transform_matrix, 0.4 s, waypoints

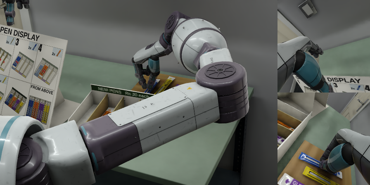R 792 -404 47, 0 2 -100, 35 94 1, 0, tips 21 50 153, 25 67 155, 9 54 86. L 783 6 321, 0 0 -100, -100 0 0, 119, tips 22 14 152, 30 -130 154, 6 -130 154. Base. Camera -589 -543 852, 85 10 -52, 9 -99 -5
right matrix: -0.937 0.351 -0.004 0.792 0.351 0.936 0.015 -0.404 0.009 0.013 -1.000 0.047; gripper: 0.000; thumb: 0.021 0.050 0.153; index: 0.025 0.067 0.155; middle: 0.009 0.054 0.086
left matrix: 0.000 -1.000 0.000 0.783 -1.000 0.000 0.000 0.006 0.000 0.000 -1.000 0.321; gripper: 0.119; thumb: 0.022 0.014 0.152; index: 0.030 -0.130 0.154; middle: 0.006 -0.130 0.154
base: 0.000 0.000 0.000

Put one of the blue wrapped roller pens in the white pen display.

right matrix: -0.936 0.351 -0.004 0.793 0.351 0.936 0.015 -0.403 0.009 0.013 -1.000 0.035; thumb: 0.022 0.053 0.152; index: 0.026 0.064 0.154
